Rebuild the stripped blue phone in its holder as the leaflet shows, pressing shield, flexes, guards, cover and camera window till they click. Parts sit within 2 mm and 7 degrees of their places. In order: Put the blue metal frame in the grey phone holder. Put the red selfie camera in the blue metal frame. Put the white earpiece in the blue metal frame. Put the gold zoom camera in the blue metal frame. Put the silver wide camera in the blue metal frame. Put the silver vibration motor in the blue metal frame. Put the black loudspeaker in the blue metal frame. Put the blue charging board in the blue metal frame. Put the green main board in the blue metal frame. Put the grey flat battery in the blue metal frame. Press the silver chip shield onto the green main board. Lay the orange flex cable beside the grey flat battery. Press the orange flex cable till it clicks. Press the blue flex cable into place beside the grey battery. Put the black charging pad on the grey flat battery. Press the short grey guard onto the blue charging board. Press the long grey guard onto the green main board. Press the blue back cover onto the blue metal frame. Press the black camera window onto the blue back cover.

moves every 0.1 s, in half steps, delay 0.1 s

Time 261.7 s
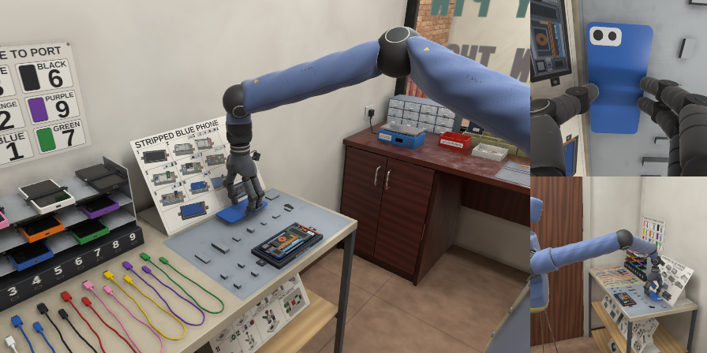C525 R482650514501600500573500431054t500461676i515538678m485538678e585530491

R549480436
R557488424
R561494418e553484520
R563498416e549486518
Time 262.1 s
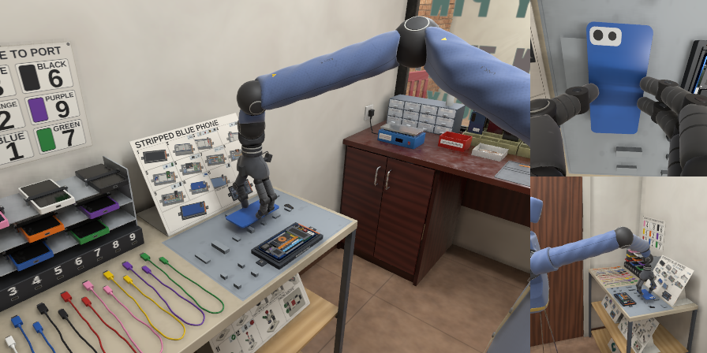C525 R494648500500600501573500431054t500462676i515538678m485538678e598525496

R561496416e547488516
R561498416
R561500418
R557498422496500498500
